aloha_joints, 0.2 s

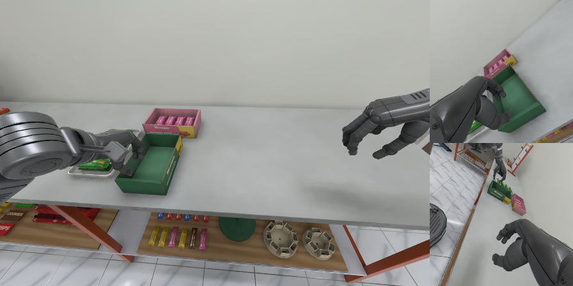R joints 85 61 -33 98 110 -99 -30, 472 -295 976, 2 4 -100, 31 95 4, 31, tips 15 24 125, 24 70 125, 6 70 125, -10 40 66, -21 39 59. L joints 71 61 -36 134 57 -94 52, 478 247 897, 13 0 -99, -99 5 -13, 34, tips 15 -21 124, 24 -70 126, 6 -70 125, -10 -42 59, -22 -40 54. Torso joints 141. Base. Head 4 28. Camera 202 5 1221, 75 6 -66, 7 -100 -2
[1.245, 1.073, -0.623, 2.334, 1.003, -1.638, 0.913, 0.36, 0.015, -0.021, 0.124, 0.024, -0.070, 0.126, 0.006, -0.070, 0.125, -0.010, -0.042, 0.059, -0.022, -0.040, 0.054, 1.487, 1.056, -0.574, 1.702, 1.915, -1.730, -0.529, 0.33, 0.015, 0.024, 0.125, 0.024, 0.070, 0.125, 0.006, 0.070, 0.125, -0.010, 0.040, 0.066, -0.021, 0.039, 0.059, 0.141, 0.000, 0.000, 0.000, 0.069, 0.489]

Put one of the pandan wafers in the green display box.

[1.247, 1.084, -0.611, 2.128, 1.045, -1.540, 0.719, 0.38, 0.015, -0.021, 0.124, 0.024, -0.072, 0.126, 0.006, -0.072, 0.125, -0.010, -0.042, 0.063, -0.022, -0.040, 0.057, 1.486, 1.056, -0.575, 1.702, 1.915, -1.729, -0.529, 0.33, 0.015, 0.023, 0.124, 0.024, 0.070, 0.125, 0.006, 0.070, 0.125, -0.010, 0.040, 0.066, -0.022, 0.039, 0.059, 0.140, 0.000, 0.000, 0.000, 0.068, 0.489]
